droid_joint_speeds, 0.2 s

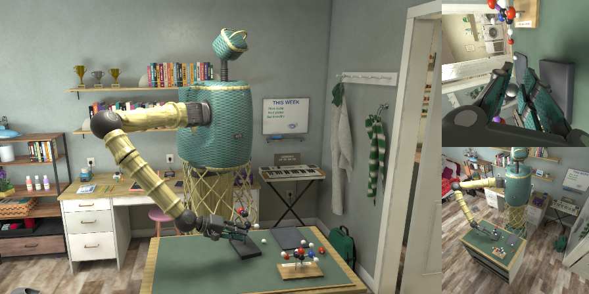R joints 103 62 31 109 28 -34 -33, 625 -243 134, 22 91 -36, -45 -23 -86, 20. Torso joints 810. Camera 1571 -812 769, -86 44 -25, 46 89 -1

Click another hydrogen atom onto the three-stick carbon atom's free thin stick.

[0.01, 0.00, 0.00, 0.01, 0.00, 0.02, 0.01, 1.00, 0.000]
